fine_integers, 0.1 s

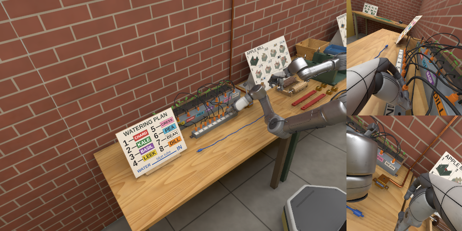R 622 -77 164, 0 0 -100, 100 -1 0, 18, tips 16 26 122, 17 75 124, 7 47 80, -11 43 71. L 766 223 72, 72 19 -66, 31 -95 7, 1, tips 18 -38 122, 19 -63 124, 7 -49 67, -11 -47 60. Base. Camera -126 1153 1003, 70 -39 -60, -56 -82 -12
62196,-7694,16365,-22330,-22077,-75,1848,1569,2633,12225,1723,7500,12359,697,4703,8001,-1070,4323,7142,76576,22318,7175,-27626,-4793,-12584,131,1767,-3829,12194,1924,-6292,12358,689,-4866,6723,-1072,-4683,6010,0,0,0

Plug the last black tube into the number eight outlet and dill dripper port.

62188,-7687,16370,-22329,-22076,-75,1839,1556,2650,12225,1672,7543,12360,697,4706,8013,-1072,4321,7152,76643,22271,7069,-27636,-4713,-12560,0,2469,-6132,11133,2292,-4282,11251,691,-4868,6716,-1071,-4690,6012,0,-12,-1
